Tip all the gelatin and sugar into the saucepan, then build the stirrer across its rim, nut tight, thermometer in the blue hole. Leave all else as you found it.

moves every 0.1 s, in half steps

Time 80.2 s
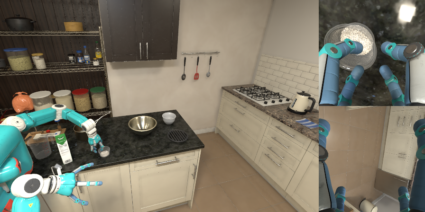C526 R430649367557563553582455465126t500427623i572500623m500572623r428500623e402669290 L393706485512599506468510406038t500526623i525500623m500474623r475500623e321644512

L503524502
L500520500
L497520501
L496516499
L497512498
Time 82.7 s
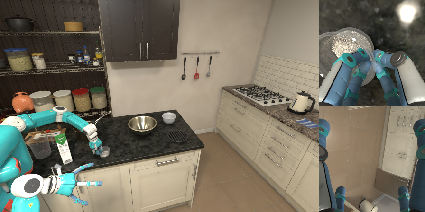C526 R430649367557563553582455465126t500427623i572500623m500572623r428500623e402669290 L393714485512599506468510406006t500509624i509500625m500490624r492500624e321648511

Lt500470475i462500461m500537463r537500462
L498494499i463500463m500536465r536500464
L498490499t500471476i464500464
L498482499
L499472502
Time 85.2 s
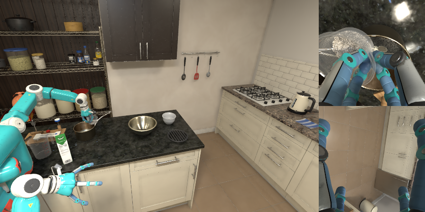C526 R429649367557563553582455465126t500427623i572500623m500572623r428500623e402669290 L360679538506599513541509409002t500508623i507500623m500492623r493500623e289608513

Lt499471476i464501465m498536465r536501462
L497496501t499471476i464501465m498536465r536501462
Lt499471476i464502465m498536465r536501462
Lt499471476i465502465m498536465r536501462
Lt499471476i465502465m498536465r536501462
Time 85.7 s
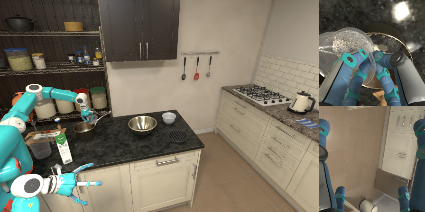C526 R429649367557563553582455465126t500427623i572500623m500572623r428500623e402669290 L360679539505599513542509410002t500508623i507500623m500492623r493500623e289608513

Lt499471476i465502465m498536465r537501462
Lt499471476i465502466m498536466r536501462
L500496500499496497500t499471476i465502466m498536466r537502462
L503496499499490494500t499471476i465502466m498536466r537502462
L506496499496482492500t499471476i465502466m498536466r537502462
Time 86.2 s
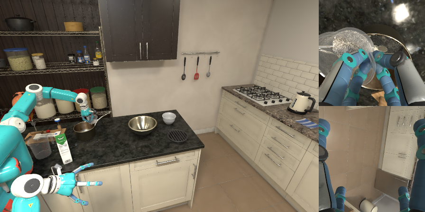C526 R430649367557563553582455465126t500427623i572500623m500572623r428500623e402669290 L360679539507599512545508411002t500508623i507500623m500492623r493500623e289608513

L508496498492474487500t499471476i465502466m498536466r537502462
L511494498488466482500t499471476i465502466m498536466r537502462
L513494499489462480500t499471476i465502466m498536466r537502461
L513494499489462480500t499471476i465502466m498536466r537502461
L514494497487460479500t499471476i465502466m497536466r537502461
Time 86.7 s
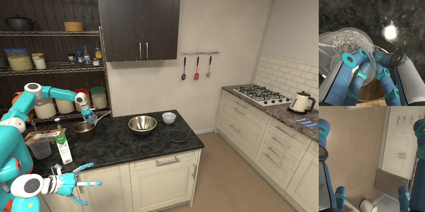C526 R429649367557563553582455465126t500427623i572500623m500572623r428500623e402669290 L364678538518598507568493427002t500508623i507500623m500492623r493500623e288605512

L514494497487460479500t499471476i465502467m497536466r537502461
L511494498490462479500t499471476i465502467m497536466r537502461
L510494500491462477500t499471476i465502467m497536466r537502461
L506494502493464475500t499471476i465502467m497536466r537502461
L501490506495468472500t499471476i465502467m497536466r537502461
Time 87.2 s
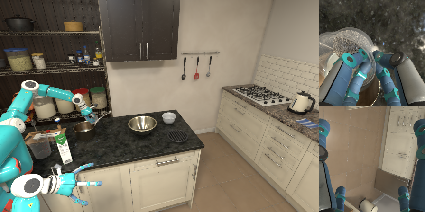C526 R430649367557563553582455465126t500427623i572500623m500572623r428500623e402669290 L368677539538592509587468461002t500508623i507500623m500492623r493500623e285600509

L496490509497470469500t499471476i465502467m497536466r537502461
L491488513499472466500t499471476i465502467m497535466r537502461
L489486517503472463500t499471476i466502468m497535467r537502461
L489486517503472463500t499471476i466502468m497535467r537502461
L489486517503472463500t499471476i466502468m497535467r537502461
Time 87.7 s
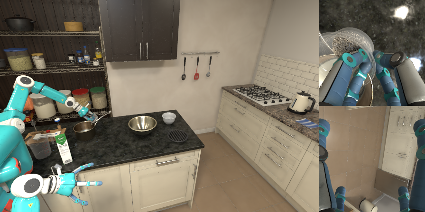C526 R429649367557563553582455465126t500427623i572500623m500572623r428500623e402669290 L366674543561576523579441484002t500508623i507500623m500492623r493500623e282590504

L489486517505472465500t498471476i466502468m497535467r537502461
L491488513505474465500t498471476i466502468m497535467r537502461
L492488512505476467500t498471476i466502468m497535467r537502461
L489488509508478471500t498471476i466502468m497535467r537502460
L487490505511480476500t498471476i466502468m497535467r537502460
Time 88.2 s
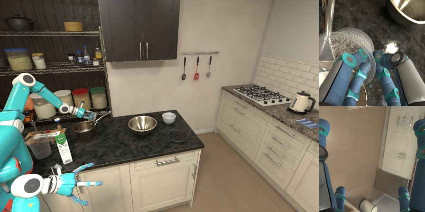C526 R430649367557563553582455465126t500427623i572500623m500572623r428500623e402669290 L364671547574552543559419497002t500508623i507500623m500492623r493500623e287585501

L489490502513480477500t498471476i466502469m497535467r537502461
L489490502513480477500t498471476i466502469m497535467r537502461
L489492502513482477500t498471476i466502469m497535467r537502460
L489492502512482479500t498471476i466503469m497535467r537502460
L487492501512482479500t498471476i466503469m497535467r537502460
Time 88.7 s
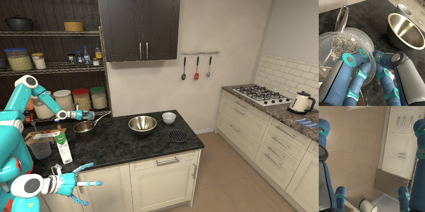C526 R429649367557563553582455465126t500427623i572500623m500572623r428500623e402669290 L361669548573531561542409496002t500508623i507500623m500492623r493500623e287590504

L489490502513482477500t498471476i466503469m497535467r537502460
L488492499513482477500t498471476i466503469m497535467r537502460
L488494499515484479500t498471476i466503469m497535467r537502460
L488494497516488480500t498471476i466503469m496535467r537502460
L487496494517492478500t498471476i467503470m496535468r537502460
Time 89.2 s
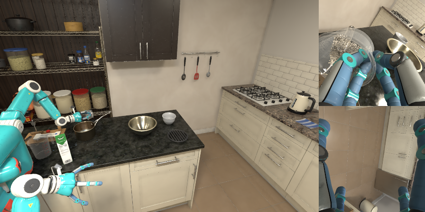C526 R430649367557563553582455465126t500427623i572500623m500572623r428500623e402669290 L358668548567510574525404490002t500508623i507500623m500492623r493500623e285601510

L487498491519496476500t498471476i467503470m496535468r537502460
L485500490520496478500t498471476i467503470m496535468r537502460
L485500490520496478500t498471476i467503470m496535468r537502460
L486498488521498476500t498471476i467503470m496535468r537502460
L486498488521498476500t498471476i467503470m496535468r537502460
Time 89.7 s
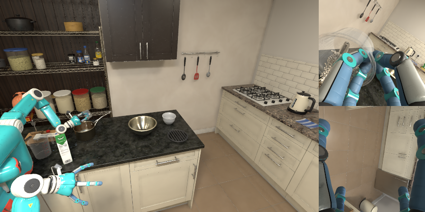C526 R430649367557563553582455465126t500427623i572500623m500572623r428500623e402669290 L354668545562479575503405470002t500508623i507500623m500492623r493500623e282618514

L486500488520498478500t498471476i467503470m496535468r537502460
L488500489518498481500t498471476i467503471m496535468r537502460
L488498492516498484500t498471476i467503471m496535468r537502460
L492498494512498486500t498471475i467503470m496535468r537502459
L495498497507498493500t498471475i467503470m496535468r537502459
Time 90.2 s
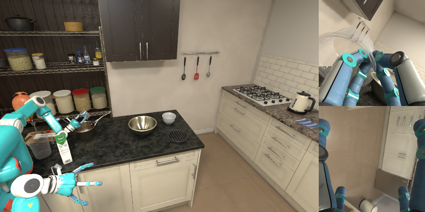C526 R429649367557563553582455465126t500427623i572500623m500572623r428500623e402669290 L351668543556458571489411456002t500508623i507500623m500492623r493500623e281631514

L498496499502500497500t498471475i467503470m496535468r537502459
L500496500501500498500t498471476i467503471m496535468r537502459
Lt498471476i467503471m496535468r537502459
Lt498471476i467503471m496534468r537502459
L498496499t498471476i467503471m496534468r537502459
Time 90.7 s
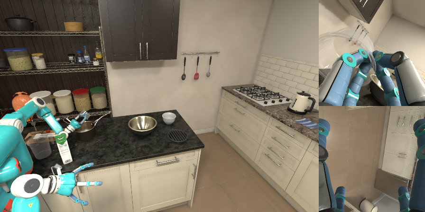C526 R429649367557563553582455465126t500427623i572500623m500572623r428500623e402669290 L351668542555455571487412454002t500507623i507500623m500492623r493500623e281632514

Lt498471476i468503471m496534468r537502459
Lt498471476i468503471m496534468r537502459
Lt498471476i468503472m496534469r537502459
Lt498471476i468503472m496534469r537502459
L500496500499500502500t498471476i468503472m496534469r537502459
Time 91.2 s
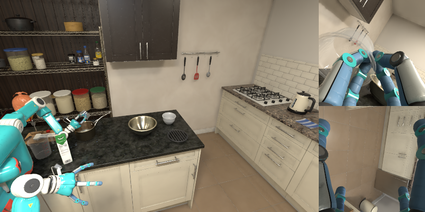C526 R429649367557563553582455465126t500427623i572500623m500572623r428500623e402669290 L351668542555455571487412454002t500507623i507500623m500492623r493500623e281632514

L502496501498502503500t498471476i468503472m496534469r537503459
L505496503493504510500t498471476i468503472m496534469r537503459
L508496506485506519500t498471476i468504472m495534469r537503459
L513494509478508529500t498471476i468504472m495534469r537503459
L518492512472510537500t498471476i468504472m495534469r537503459
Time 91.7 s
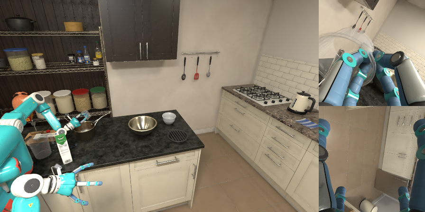C526 R429649367557563553582455465126t500427623i572500623m500572623r428500623e402669290 L353668544563472572498406465002t500507623i507500623m500492623r493500623e282621514

L520492514468510539500t498471476i468504473m495534469r537503459
L520492514467512541500t498471476i468504473m495534469r537503459
L521492512470514540500t498471476i468504473m495534469r537503459
L519494508473514540500t498471475i468504472m495534469r537503458
L515500503477516540500t498471475i468504472m495534469r537503458
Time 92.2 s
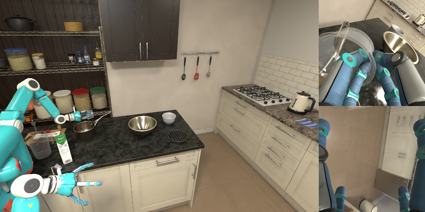C526 R430649367557563553582455465126t500427623i572500623m500572623r428500623e402669290 L359667548573518566532406491002t500507623i507500623m500492623r493500623e287593506

L514502497484522538500t498471476i468504473m495534469r537503458
L515502493486524534500t498471476i468504473m495534469r537503458
L513504492488526535500t498471476i469504473m495534469r537503458
L512504489491526535500t498471476i469504473m495534469r537503458
L511504488491526535500t498471475i469504473m495534469r537503458
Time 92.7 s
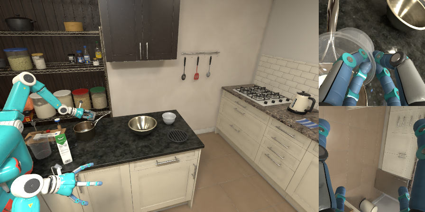C526 R430649367557563553582455465126t500427623i572500623m500572623r428500623e402669290 L363669546573549547558419494002t500507623i507500623m500492623r493500623e289582500

L511504488489528534500t498471475i469504473m495534469r537503458
L512504489489526534500t498471476i469504474m495534470r537503458
L511506491492526533500t498471476i469504474m495534470r537503458
L512506489493526534500t498471476i469504474m495534470r537503458
L521510480495530533500t498471476i469504474m495534470r537503458
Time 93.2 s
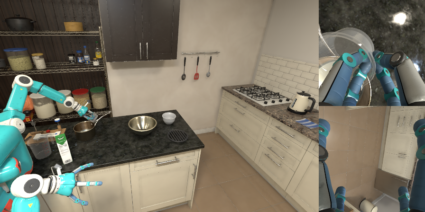C526 R429649367557562553582455465126t500427623i572500623m500572623r428500623e402669290 L367672543560577522580443482002t500507623i507500623m500492623r493500623e282590504

L526514472500534529500t498471476i469504474m495534470r537503458
L535522459506538523500t498471476i469504474m495534470r538503458
L542530449511544520500t497471476i469504474m495534470r538503458
L550536442513548516500t497471476i469504474m495534470r538503458
L555538438515548513500t497471476i469504474m495534470r538503458
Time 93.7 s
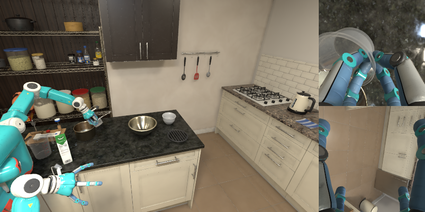C526 R429649367557563553582455465126t500427623i572500623m500572623r428500623e402669290 L378681530546589506578463449002t500507623i507500623m500492623r493500623e288606512

L556538436517548511500t497471476i469504474m495534470r538503458
L554538435515550513500t497471476i469504475m495534470r538503458
L548536436517550514500t497471476i469504475m494534470r538503458
L538534437518550512500t497471476i470504474m494534470r538503457
L527530439515550513500t497471476i469504474m494533470r538503457
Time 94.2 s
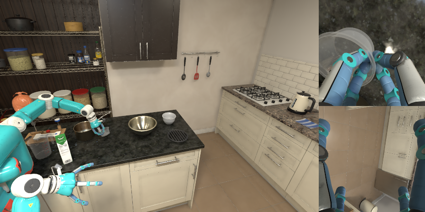C526 R430649367557563553582455465126t500427623i572500623m500572623r428500623e402669290 L392693513535594501548483414002t500507623i507500623m500492623r493500623e302628517

L512524440515548513500t497471476i469504474m494533470r538503457
L502520443515548513500t497471475i470504474m494533470r538503457
L497520444515550513500t497471476i470505475m494533470r538503457
L495518443517550514500t497471476i470505475m494533470r538503457
L493518442517548514500t497471476i470505475m494533470r538503457
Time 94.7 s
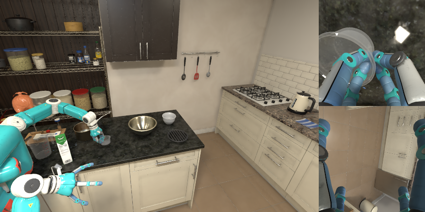C526 R430649367557563553582455465126t500427623i572500623m500572623r428500623e402669290 L394699498523597501508499400002t500507623i507500623m500492623r493500623e313635515

L495522448515544513500t497471476i470505475m494533470r538503457
L496528453512540511500t497471476i470505475m494533470r538503457
L496530463509532508500t497471476i470505475m494533470r538503457
L496530478507520505500t497471476i470505475m494533470r538503457
L498524489503510502500t497471476i470505475m494533470r538503457
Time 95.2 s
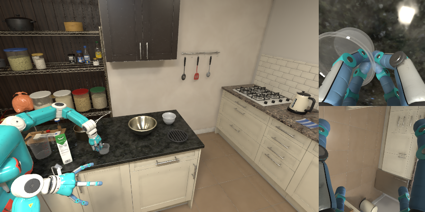C526 R430649367557563553582455465126t500427623i572500623m500572623r428500623e402669290 L393708486513599506469510405002t500507623i507500623m500492623r493500623e321641513

L499516494t497471476i470505476m494533471r538503457
L498506499t497471476i470505476m494533471r538503457
L497500501t497471476i470505476m494533471r538503457
Lt497471476i470505476m494533471r538503457
Lt497471476i470505476m494533471r538503457
